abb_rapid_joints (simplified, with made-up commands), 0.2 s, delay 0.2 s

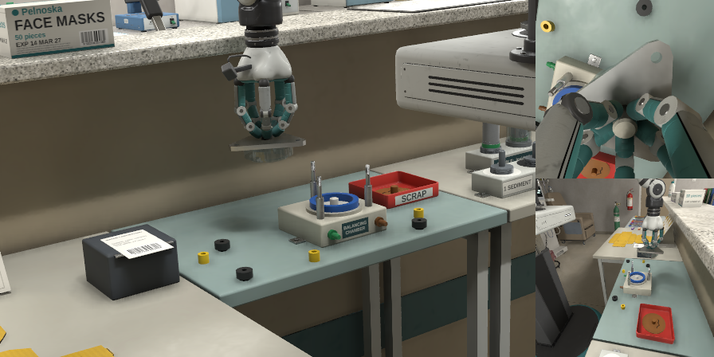R joints -11 42 96 0 42 45, 618 113 202, 0 0 -100, 83 -56 0, 16, tips 0 -16 146, 16 -5 147, 9 13 147, -9 13 147, -15 -5 146. Torso joints 799. Base. Camera -678 972 532, 81 -53 -26, -56 -82 -6
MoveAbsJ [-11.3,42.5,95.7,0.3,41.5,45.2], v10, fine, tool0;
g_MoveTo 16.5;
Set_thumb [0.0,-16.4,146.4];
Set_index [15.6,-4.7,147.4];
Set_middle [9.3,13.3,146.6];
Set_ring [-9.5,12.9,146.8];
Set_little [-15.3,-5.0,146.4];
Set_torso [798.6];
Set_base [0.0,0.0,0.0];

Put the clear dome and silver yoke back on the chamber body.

MoveAbsJ [-6.3,37.2,105.5,-0.1,37.0,20.4], v200, fine, tool0;
g_MoveTo 1.7;
Set_thumb [0.0,-6.2,141.0];
Set_index [-2.1,0.3,137.4];
Set_middle [0.4,0.5,138.3];
Set_ring [0.0,0.4,138.3];
Set_little [-0.4,-0.1,137.6];
